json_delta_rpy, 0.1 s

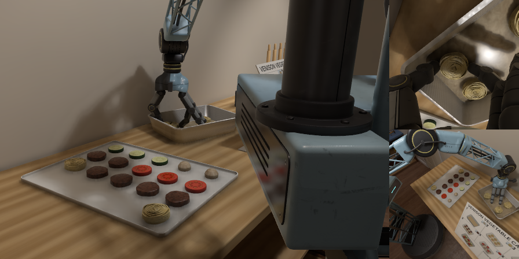R 874 360 36, 1 2 -100, -5 -100 -2, 52, tips 0 -39 176, 30 112 167, 0 36 178, -30 112 167. Camera -340 304 398, 95 -2 -31, -2 -100 2

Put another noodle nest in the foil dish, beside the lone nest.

{"arm": {"position": {"x": 0.0, "y": -0.4, "z": -0.3}, "grip": 0.33, "thumb": {"thumb_x": 0.0, "thumb_y": -1.5, "thumb_z": 0.0}, "index": {"index_x": 0.0, "index_y": -2.5, "index_z": 1.2}, "middle": {"middle_x": 0.0, "middle_y": 2.1, "middle_z": 0.1}, "ring": {"ring_x": 0.0, "ring_y": -2.5, "ring_z": 1.2}}}
